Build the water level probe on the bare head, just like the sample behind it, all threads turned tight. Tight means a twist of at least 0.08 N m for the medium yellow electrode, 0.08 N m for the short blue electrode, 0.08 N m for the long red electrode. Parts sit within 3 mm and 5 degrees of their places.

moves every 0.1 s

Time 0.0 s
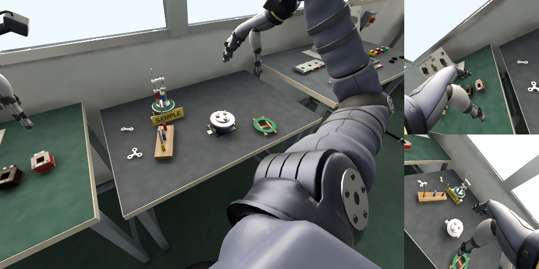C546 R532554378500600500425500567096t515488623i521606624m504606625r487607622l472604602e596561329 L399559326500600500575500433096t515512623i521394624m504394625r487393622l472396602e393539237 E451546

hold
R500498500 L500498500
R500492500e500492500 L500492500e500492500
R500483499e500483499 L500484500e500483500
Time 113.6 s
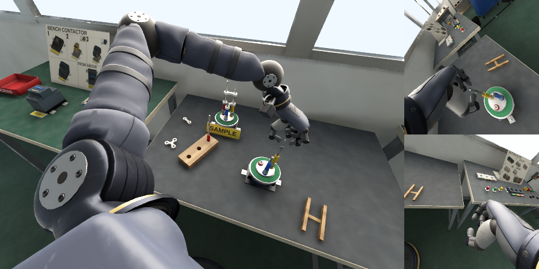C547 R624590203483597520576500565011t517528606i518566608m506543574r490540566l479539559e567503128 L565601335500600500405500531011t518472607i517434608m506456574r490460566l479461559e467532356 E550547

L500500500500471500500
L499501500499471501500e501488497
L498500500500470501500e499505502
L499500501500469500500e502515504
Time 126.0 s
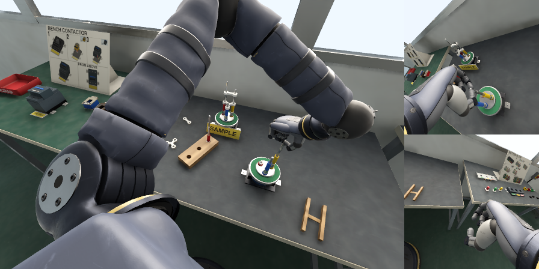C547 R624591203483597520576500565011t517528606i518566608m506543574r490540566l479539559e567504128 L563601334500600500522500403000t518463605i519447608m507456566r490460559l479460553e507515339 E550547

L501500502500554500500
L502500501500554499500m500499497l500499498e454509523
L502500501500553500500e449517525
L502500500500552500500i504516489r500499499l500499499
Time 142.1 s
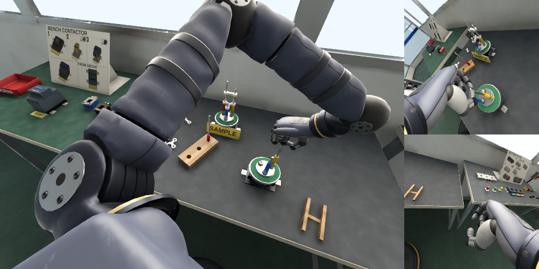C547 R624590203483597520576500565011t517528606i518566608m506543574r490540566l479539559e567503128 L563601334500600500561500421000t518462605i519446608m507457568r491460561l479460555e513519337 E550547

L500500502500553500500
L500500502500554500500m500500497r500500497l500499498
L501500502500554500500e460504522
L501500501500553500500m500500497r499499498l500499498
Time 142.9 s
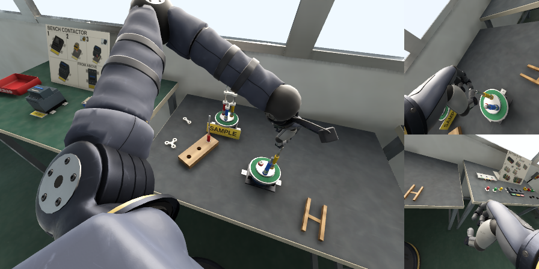C547 R624590203483597520576500565011t517528606i518566608m506543574r490540566l479539559e567504128 L564601335499600500417500444000t518462606i519446608m507456563r490459557l478459551e477523352 E550547

L501501500499542500500
L501501499499539500500m500499499r500498499e479503502
L501501499500534500500
L501500499500531500500e493509503
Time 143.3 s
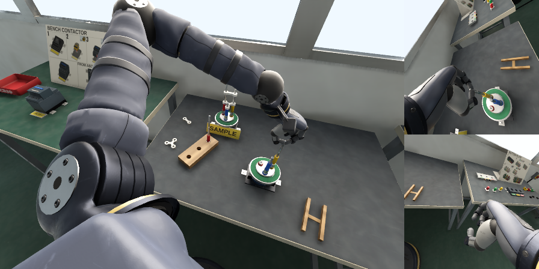C547 R624590203483597520576500565011t517528606i518566608m506543574r490540566l479539559e567503128 L564601335499600500400499490000t518463606i519447608m507455562r490458556l478458551e468525354 E550547

L501500499500530500500e493524507
L501500499500532500500e496535509
L500500499500534500500e500540509
L500500499500535500500e507540507
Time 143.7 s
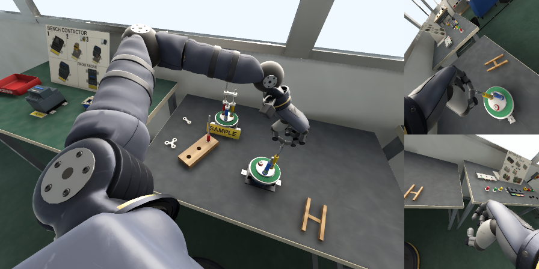C547 R624590203484597520576500565011t517528606i518566608m506543574r490540566l479539559e567504128 L565602335500600500410500544000t519462606i519446608m507455562r490457556l478458551e466539357 E550547

L500500499500540500500
L500501498500547500500
L500501498500551500500
L500501498500553500500
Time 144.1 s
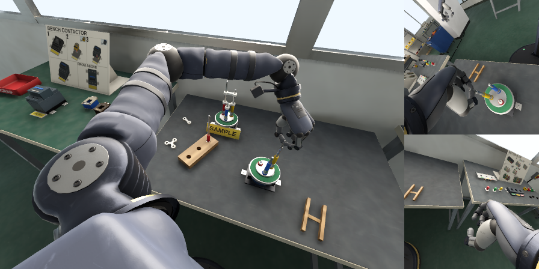C547 R624590203483597520576500565011t517528606i518566608m506543574r490540566l479539559e567503128 L565601334500600500461500592000t519462606i519446608m507455562r490457556l478458551e478549358 E550547

L499501498501554500500
L499501498501554500500e549497487
L498501499501554501500
L498501499501554501500e542495483
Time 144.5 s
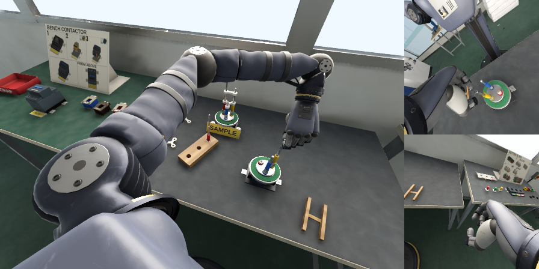C547 R624590203483597520576500565011t517528606i518566608m506543574r490540566l479539559e566504128 L564601333500600499542501591000t519463606i519447608m507455562r490457556l478458551e498549353 E550547

Re502497500 L498501499501554500500e538483482
L498501499502554500500e531472481
L498500500502540500500e522476485
L499500501501518501500
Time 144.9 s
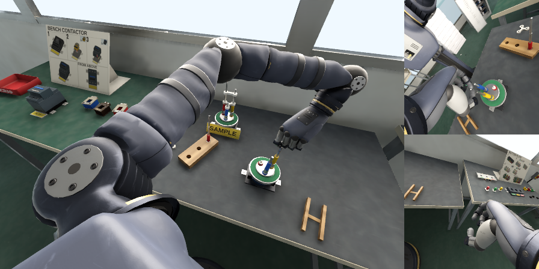C547 R624590203483597520576500565011t517528606i518566608m506543574r490540566l479539559e567503128 L564601333500600499589501546000t519463606i519447608m507455562r490457556l478458551e512541345 E550547

hold
hold
L500500501502498499500t499486491
L500500501501492499500t500493496i502508495
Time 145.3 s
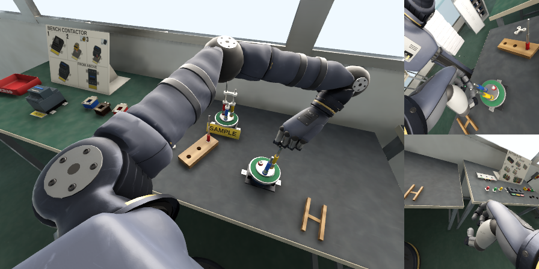C547 R624590203483597520576500565011t517528606i518566608m506543574r490540566l479539559e567503128 L564601333500600500588500547000t519463606i519447608m507455562r490457556l478458551e512541345 E550547

L500500501500483500500t500501500i500501500
L500501502501468500500t500502500i499498500
L501501502501454500500t500503501i498497500e475500513
L501500501500449499500t500504501i499496500
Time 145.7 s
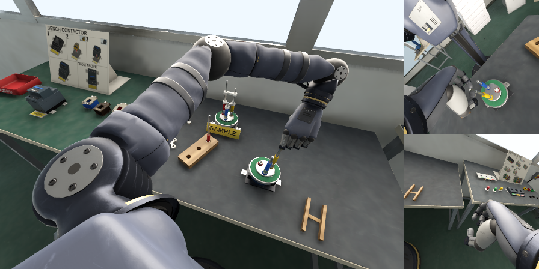C547 R624590203483597520576500565011t517528606i518566608m506543574r490540566l479539559e567503128 L564601333500600501551500586001t519465606i519444608m507455562r490457556l478458551e506542348 E550547

L500499501500448499500t500506501i499492499m500501503r500501502l500501502
L500499502500447499500t499502500i499493500m500502507r500501504l500501503e455496516
L500500502499447499500i499496500m500501508r500503505l501502506
L500499501499447499500i500499500m500501507r500501506e452493510
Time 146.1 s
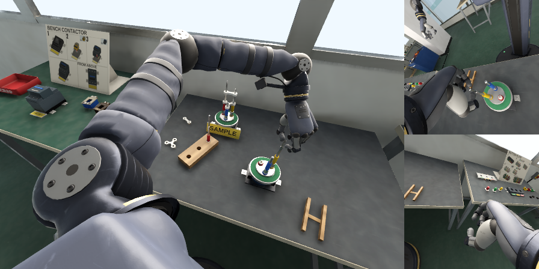C547 R624590203483597520576500565011t517528606i518566608m506543574r490540566l479539559e567504128 L565602334500600500473499596006t518468607i518437608m507457569r490460561l479460555e487541355 E550547

L500499502500448500500m500500505l500500503
L499499502500450499500r500499503l500500502e460486502
L499500501500453499500r500500502l500500502
L499499500500459499500m499500501r500500502e479475495
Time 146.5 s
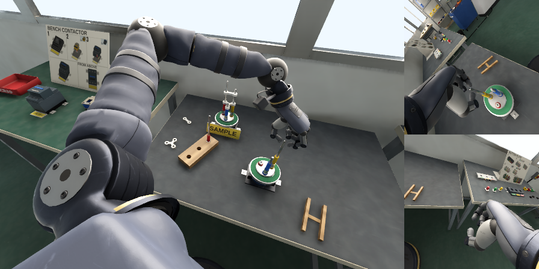C547 R624590203483597520576500565011t517528606i518566608m506543574r490540566l479539559e567504128 L565602335499600500415499553006t518468606i518437608m507457573r490459565l479460559e471535356 E550547

L500500500500467499500
L500500500500471499500l500501501e498468490
L499500500500472500500
L499499500500473500500e505472489
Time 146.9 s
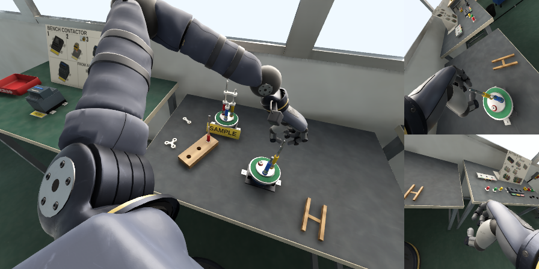C547 R624590203483597520576500565011t517528606i518566608m506543574r490540566l479539559e567503128 L564602335500600500401500511006t518468606i518437608m506457574r490459566l478461560e469521352 E550547

L499499499500474500500e503491496
L499500500500474500500e500506503
L499500501500473500500e501515506
L499500501500465500500e506525509
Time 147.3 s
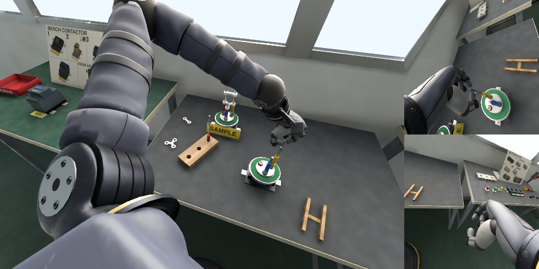C547 R624590203483597520576500565011t517528606i518566608m506543574r490540566l479539559e567503128 L564602335499600500405499470006t518468606i518437608m506457574r490459566l478461560e470522352 E550547

L499500501500455500500e520521506
L500500500500449500500
L500500499501448500500
L500500499501447500500e551493488
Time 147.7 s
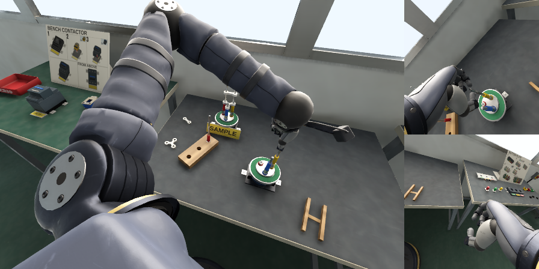C547 R624590203484597520576500565011t517528606i518566608m506543574r490540566l479539559e567503128 L563602335501600500444500417006t518468606i518437608m506457574r490459566l478461560e483526353 E550547

L499500498500447501500
L499500498500447501500e548495482
L499501498500447501500e543497481
L499500498499448501500
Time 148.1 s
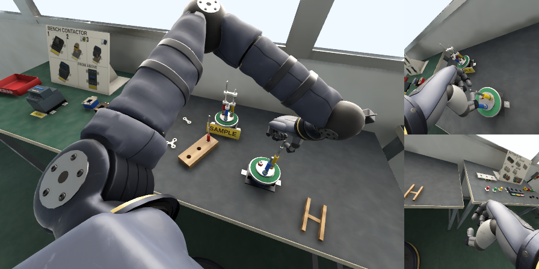C547 R624591203483597519576500565011t517528606i518566608m506543574r490540566l479539559e567503128 L563602335501600500531500405006t518468606i518437608m506457574r490459566l478461560e503524346 E550547

L499500497499448501500e530504485
L500501497499448502500e528495481
L501500498499450501500e525488478
L501499499500465500500e516488483
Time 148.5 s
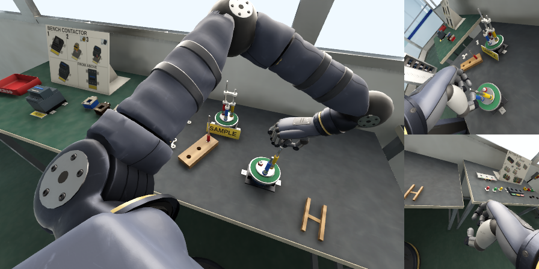C547 R624590203483597519576500565011t517528606i518566608m506543574r490540566l479539559e567503128 L563602334500600500588500452006t518468606i518437608m506457574r490459566l478461560e514523338 E550547

L500499499500486500500
L499500500
hold
hold
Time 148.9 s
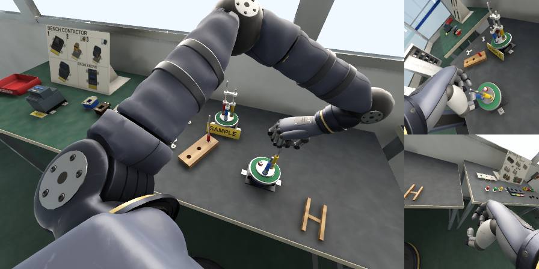C547 R624590203484597520576500565011t517528606i518566608m506543574r490540566l479539559e567503128 L563602334500600500590500457006t518468606i518437608m506457574r490459566l478461560e516522336 E550547

hold
Lt499495500i500505500
hold
Lt500496500
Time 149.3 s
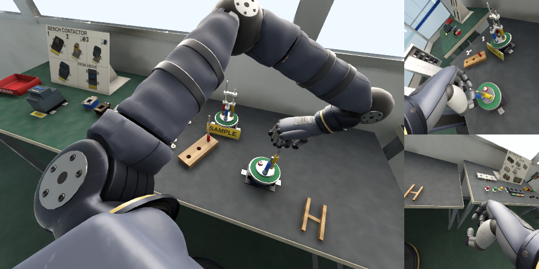C547 R624590203483597520576500565011t517528606i518566608m506543574r490540566l479539559e567504128 L563602334500600500590500457000t517464607i518441608m506457574r490459566l478461560e516522336 E550547

L500500500i501505500
Lt501504500i501505500
Lt500504500i500505500
Li500505500
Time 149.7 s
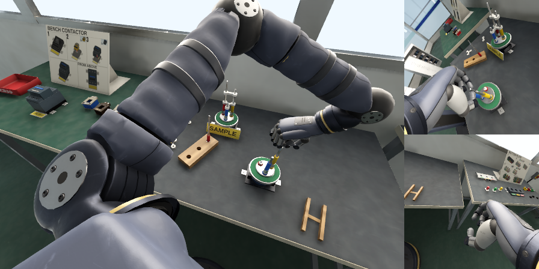C547 R624590203483597520576500565011t517528606i518566608m506543574r490540566l479539559e567504128 L563602334500600500590500457001t518467607i519445608m506457574r490459566l478461560e516522336 E550547

Lt500495497i500504497l501500499
Lt501488494i502509493m500500498r500500497l501500497
Lt502483491i503513490m501500497
Lr500500497l501500497
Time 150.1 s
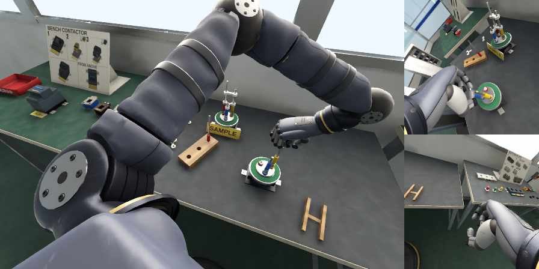C547 R624590203483597520576500565011t517528606i518566608m506543574r490540566l479539559e567504128 L563602334500600500590500457000t518463605i519447607m506457571r490459563l479461557e516522336 E550547

Lt502485492i503515490m500500497r500500497l501499497
L500499500500507500500m500500497
L500500501500527500500t501490495i502511493m500500497r500500497l500500498e493490500
L500500502500546499500t501493497i502509495m500500497r500500497l500500498
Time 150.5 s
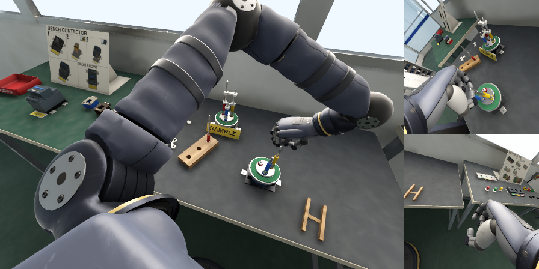C547 R624590203483597520576500565011t517528606i518566608m506543574r490540566l479539559e567503128 L563602334500600500575500434000t518463605i519447608m507457568r491460560l479461554e515520336 E550547

L500500502500553499500t501492496i502510494m500500497l500500498
L500500502500554500500t501490495i502511493m500500497r499499497l500499498e474486509
L501500502500554500500t501488493i503513491e467496517
L501500502500553500500t501486492i503514490m500499498l500499499
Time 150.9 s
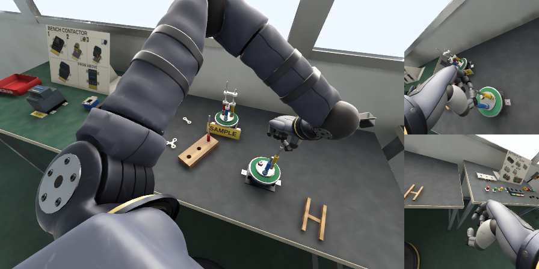C547 R624591203483597520576500565011t517528606i518566608m506543574r490540566l479539559e567504128 L563602335500600500501500400000t518463605i519447608m507457565r490459557l479460552e503516342 E550547

L502500501500553499500t501485491i503515489r500499499l500499499
L502500501500553500500m500499499e450518524
L502500501500553500500m500499499r500498499l500499499
L502500500500552499500
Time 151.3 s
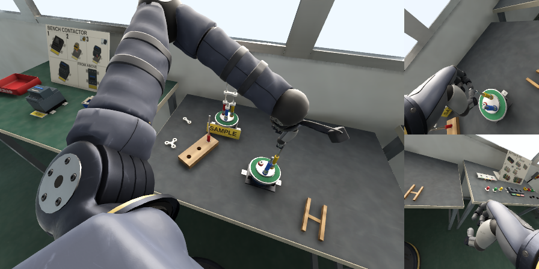C547 R624590203483597520576500565011t517528606i518566608m506543574r490540566l479539559e567504128 L564602335500600500428500431000t518463605i519447608m507455563r490457556l478458551e482522351 E550547

L502500500500547500500e461510508
L501500499500542500500e472504503
L501500499500538500500
L501500499499533500500
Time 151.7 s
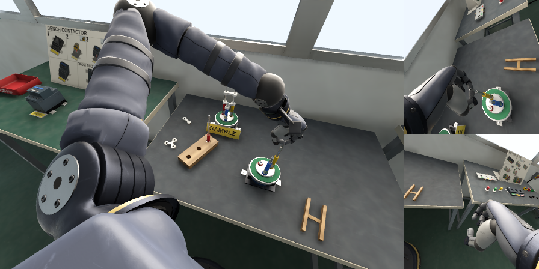C547 R624590203483597520576500565011t517528606i518566608m506543574r490540566l479539559e567504128 L564602335500600500401500486000t518463605i519447608m507455563r490457556l478458551e468525354 E550547

L500500499499530500500e493511503
L501500499500530500500e494524507
L501500499501532500500e497534509
L500500499500533500500t502487492i503514490
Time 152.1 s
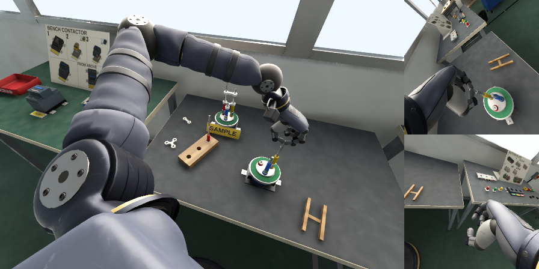C547 R624590203484597520576500565011t517528606i518566608m506543574r490540566l479539559e567503128 L565602335500600500405500532000t518463605i519447608m507455563r490457556l478458551e466534356 E550547

L500500499500534500500t502486491i504515489
L500500499500539500500
L500500498500545500500t501486492i503515489
L499500498500550500500t501490494i503512492e537513499
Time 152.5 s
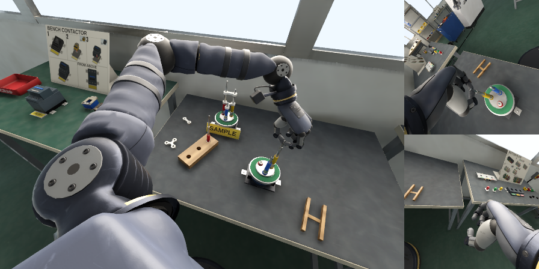C547 R624590203483597520576500565011t517528606i518566608m506543574r490540566l479539559e567504128 L565602334500600500442500582000t518463605i519447608m507455563r490457556l478458551e473544358 E550547

L499500498500552500500t501488493i503513491
L499500498501554500500t501489494e548504491
L498500499501554500500t500494497i502508495m500499499
L498500499501554501500t500493496i502509494e546502485
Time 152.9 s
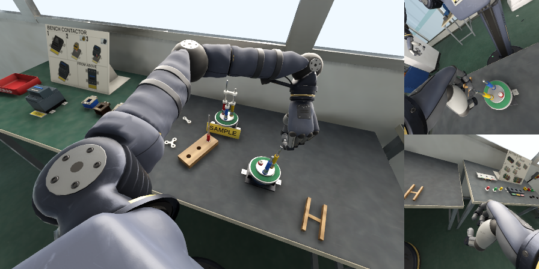C547 R624590203483597520576500565011t517528606i518566608m506543574r490540566l479539559e567503128 L565601334501600500510500599000t518463606i519447608m507455562r490457556l478458551e493546354 E550547

L497500499501554501500t500494497i501508495
L497500500501554500500e537494483
L498500500501554500500t500493496i501509494m500501501e532484482
L498500500501541501500t500492496i502510494e523480485
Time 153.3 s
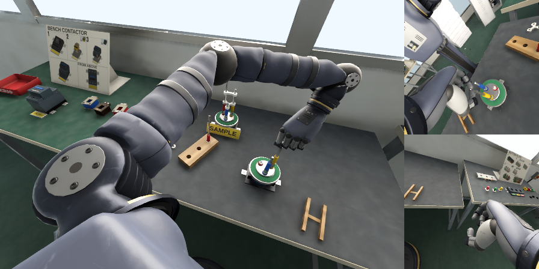C547 R624590203483597520576500565011t517528606i518566608m506543574r490540566l479539559e567503128 L564602333501600500585499553000t519463606i520447608m507455562r490457556l478458551e510544347 E550547

L499500500500519501500t500491495i502511493
Lt500489494i501511492
Lt500488494i502513491
hold
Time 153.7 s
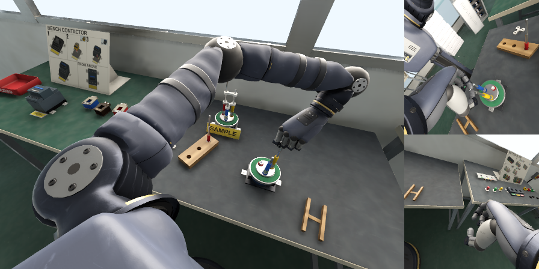C547 R624590203484597519576500565011t517528606i518566608m506543574r490540566l479539559e567503128 L564602333500600500589500545000t518463606i519447608m507455563r490457556l478458551e512541345 E550547

L501500500500496500500t500494497i501507496
L501500500500489500500t501500500i501500500
L501500500501477499500t500502500i500499500
L501501500501464500500t500503501i500497500e482502510
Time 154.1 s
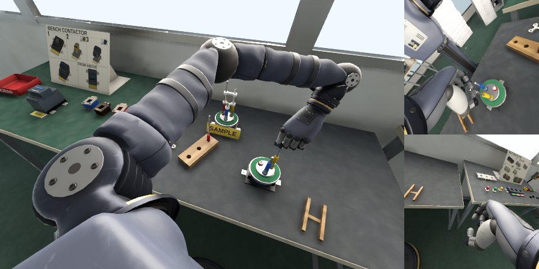C547 R624590203483597520576500565011t517528606i518566608m506543574r490540566l479539559e567504128 L564602333500600501575500567000t519465606i519446608m507455563r490457556l478458551e510542346 E550547

L501500500500456500500t500504500i500496500
L501500501499454499500t499508500i499489500m500501503r500501502l500501501e469500515
L500500501499454499500t499508501i499489500m500501506r500504503l501502505
L500499502500454500500t499505500r500501505l500501504e461498514
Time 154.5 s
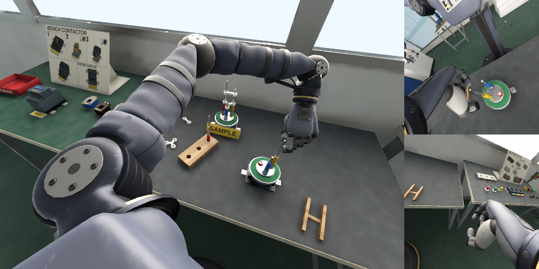C547 R624590203483597520576500565011t517528606i518566608m506543574r490540566l479539559e567504128 L565602333500600500514500599012t518473607i518435608m507456567r490459558l478460553e497542352 E550547

L500499502500454500500i499497499m500500506r500501503l501502504
L500500501500453499500m500500506r500499505l500501504e457492509
L500501501499463500500l501501504
L500501501498481501500r500499503
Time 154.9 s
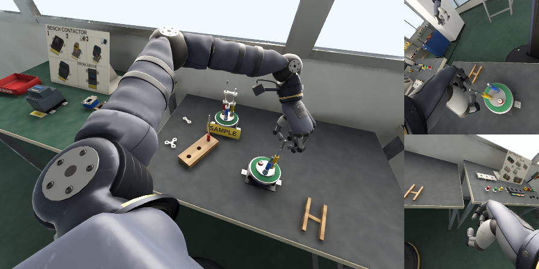C547 R624590203483597520576500565011t517528606i518566608m506543574r490540566l479539559e567504128 L565602334499600499456500590013t518473606i517433607m507456573r490459564l479461558e482539356 E550547

L500505500497492504500r500500502
L500509500494493507500l500500501
L501510501493491509500
L500510501493490510500r500501501
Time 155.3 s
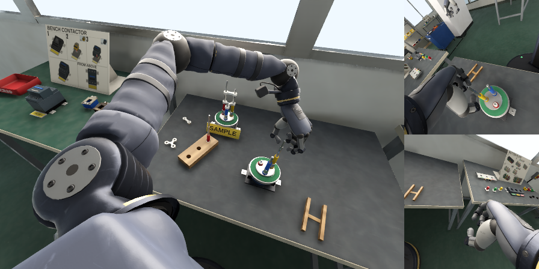C547 R624590203483597520576500565011t517528606i518566608m506543574r490540566l479539559e567503128 L564605334488599490445502583013t518473606i517433607m507456574r490459565l479461559e483542356 E550547

L500511500492490510500
L500511501492490510500
L500512501493491510500
L501513501494491509500e507515500
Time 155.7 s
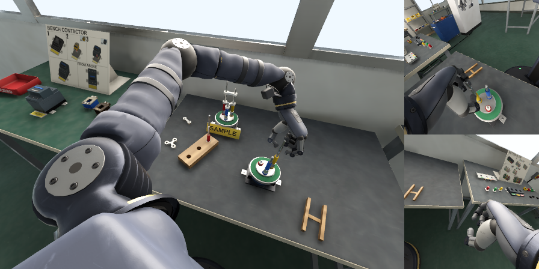C547 R624590203483597520576500565011t517528606i518566608m506543574r490540566l479539559e567503128 L564610334475594476433501574013t518473606i517433607m507456574r490460566l479461560e487546356 E550547

L500518500495493508500e507517500
Re500500500 L500523500496495505500e506514499
L500527500498497502500e507512499
L500529500
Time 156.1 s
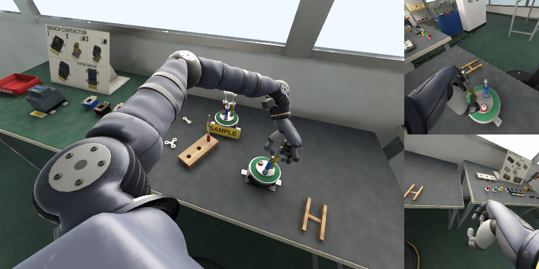C547 R624590203483597520576500565011t517528606i518566608m506543574r490540566l479539559e567503128 L564621333471591469428500569013t518473606i517433607m507456574r490460566l479461560e489552356 E550547

L500525500500500500500
L499521500
L500514501
L500508500
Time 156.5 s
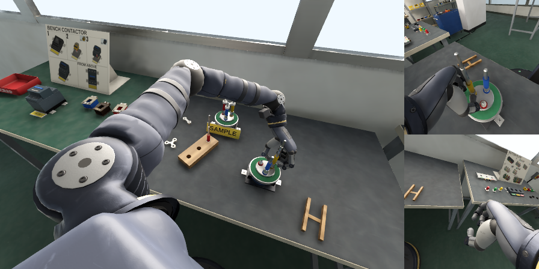C547 R624590203483597520576500565011t517528606i518566608m506543574r490540566l479539559e567503128 L564629334471591469428500569013t518473606i517433607m507456574r490460566l479461560e491558355 E550547

L500504499
hold
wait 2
Lt500495500i501504500
hold
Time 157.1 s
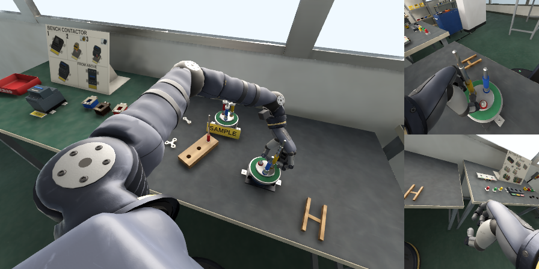C547 R624590203483597520576500565011t517528606i518566608m506543574r490540566l479539559e567503128 L564630333471591469428500569010t518471606i518435607m507456574r490460566l479461560e491558355 E550547

Li501504500
Lt500502500i500504500
L500500500i500504501
Li500504500
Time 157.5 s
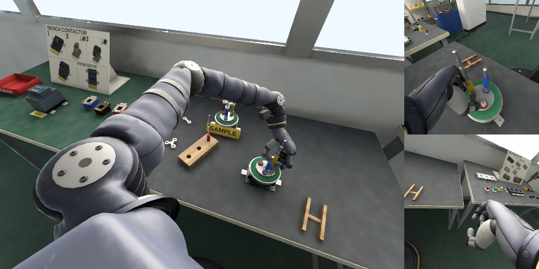C547 R624590203483597520576500565011t517528606i518566608m506543574r490540566l479539559e567503128 L564630334471591469428500569008t518472606i518440608m507456574r490460566l479461560e491558355 E550547

Li500505500
Li500501500
Lt500496499i501504498l500500499
Lt501490496i502508494m500500497r500500497l501500498
Lt501484493i503514491l501500497
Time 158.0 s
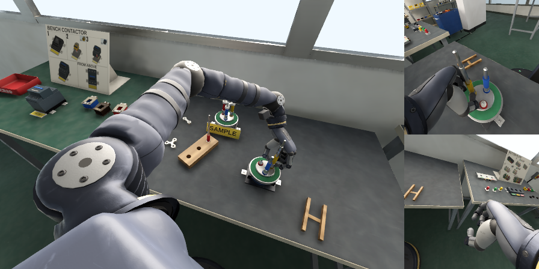C547 R624590203483597520576500565011t517528606i518566608m506543574r490540566l479539559e567503128 L564630334471591470428500569005t518469606i519442608m507456573r490460565l479461559e491558355 E550547

Lt501485493i503515491m500500497r500500497
L500500500500504500500t501484492i503517490m500500497r500500497l501500497
L500500500500511500500m500500497r500500497
L500500499500516500500m500500497r500500497l500499498
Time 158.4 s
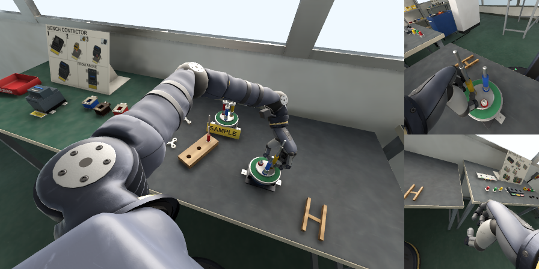C547 R624590203483597520576500565011t517528606i518566608m506543574r490540566l479539559e567503128 L564630334468591473436500577004t518468606i519441609m507456568r490460561l479461555e494559354 E550547

L500501499500518500500m500500497r500500497l500500498e524502492
L500501499500518500500
L500500498500518500500i503518488m500500497r500499498l500499498
L499500498500518500500
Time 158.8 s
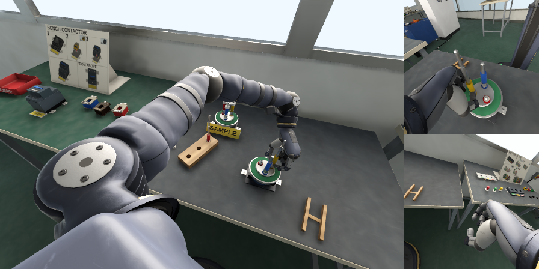C547 R624590203483597520576500565011t517528606i518566608m506543574r490540566l479539559e567503128 L564629334462591482459500591004t519468607i519441608m507456565r491460558l479460553e503560350 E550547

L499501499500518500500
L499501499500518500500m500499498r499499499l500499499
L498501499501518500500e520499489
L498501499501518500500
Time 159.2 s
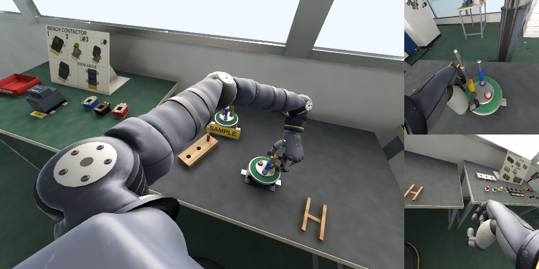C547 R624590203483597520576500565011t517528606i518566608m506543574r490540566l479539559e567504128 L564630334459591493485500599005t520468607i518442608m507455563r490459557l478459552e511561345 E550547

L498500499500518501500t499484490i504517489r500499499l500499499
L497500499500518501500
L497500499501518500500
L497500500501518500500
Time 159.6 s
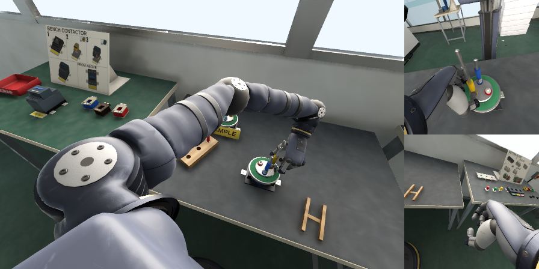C547 R624591203483597520576500565011t517528606i518566608m506543574r490540566l479539559e567503128 L564630333458591505512500599004t521468607i518442608m507455563r490458556l478458551e518562340 E550547

L497500500500518500500
L497500500500514500500
hold
hold
